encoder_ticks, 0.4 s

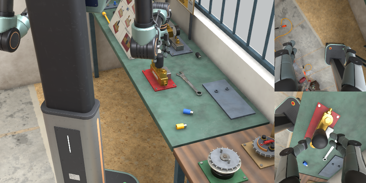R joints -9 2 105 2 -96 28, 368 -248 127, 0 0 -100, 89 -46 0, 49, tips 0 -34 145, 12 33 146, -12 33 146. L joints -25 5 129 0 -89 92, 332 269 195, 25 8 -97, -1 -100 -8, 126, tips 0 75 145, 12 -74 147, -12 -74 147. Torso joints 931. Base. Camera -1138 -524 1043, 78 20 -59, 24 -97 -1
1948,2073,3239,2071,956,2369,49,0,-34,145,12,33,146,-12,33,146,1758,2110,3513,2046,1034,3091,126,0,75,145,12,-74,147,-12,-74,147,931,0,0,2048

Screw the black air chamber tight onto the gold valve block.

1948,2076,3240,2078,956,1789,50,0,-35,145,12,32,146,-12,33,146,1759,2110,3512,2046,1034,3091,126,0,75,145,12,-74,147,-12,-74,147,931,0,0,2048
